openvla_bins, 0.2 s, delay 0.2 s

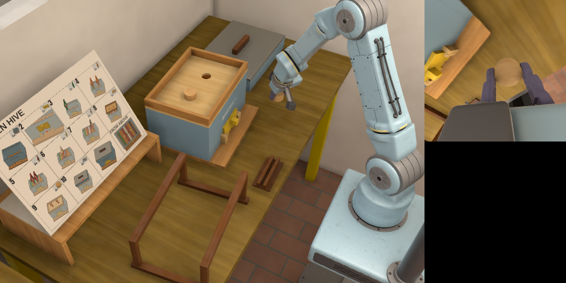R 208 -153 1548, -17 45 88, 86 -37 35, 38. Camera 1125, 0 -70 -72

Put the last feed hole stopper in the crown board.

110 105 106 128 124 123 126
